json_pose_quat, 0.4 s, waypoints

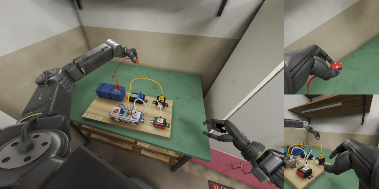R 413 -82 161, 6 79 -61, 77 35 54, 11, tips 13 22 105, 13 56 105, 6 36 62, -8 34 56, -18 33 50. L 686 392 190, 33 -19 -92, -94 -14 -31, 8, tips 15 -24 104, 13 -52 106, 6 -38 53, -8 -36 47, -18 -35 43. Base. Head 29 46. Camera 131 40 543, 61 33 -72, 48 -88 0
{"right": {"position": [0.413, -0.082, 0.161], "rotation": [0.162, -0.392, -0.806, -0.412], "gripper": 0.011, "thumb": [0.013, 0.022, 0.105], "index": [0.013, 0.056, 0.105], "middle": [0.006, 0.036, 0.062], "ring": [-0.008, 0.034, 0.056], "little": [-0.018, 0.033, 0.050]}, "left": {"position": [0.686, 0.392, 0.190], "rotation": [0.042, -0.732, 0.653, -0.191], "gripper": 0.008, "thumb": [0.015, -0.024, 0.104], "index": [0.013, -0.052, 0.106], "middle": [0.006, -0.038, 0.053], "ring": [-0.008, -0.036, 0.047], "little": [-0.018, -0.035, 0.043]}, "base": [0.000, 0.000, 0.000], "head": [0.501, 0.798]}

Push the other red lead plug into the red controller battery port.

{"right": {"position": [0.410, -0.083, 0.162], "rotation": [0.161, -0.392, -0.806, -0.413], "gripper": 0.012, "index": [0.012, 0.056, 0.105], "little": [-0.017, 0.033, 0.050]}, "left": {"position": [0.682, 0.392, 0.193], "rotation": [0.044, -0.732, 0.653, -0.192], "gripper": 0.000, "thumb": [0.014, -0.034, 0.101], "index": [0.014, -0.041, 0.102], "middle": [0.006, -0.037, 0.053], "ring": [-0.009, -0.036, 0.047], "little": [-0.018, -0.034, 0.043]}, "base": [-0.086, -0.023, 0.007]}
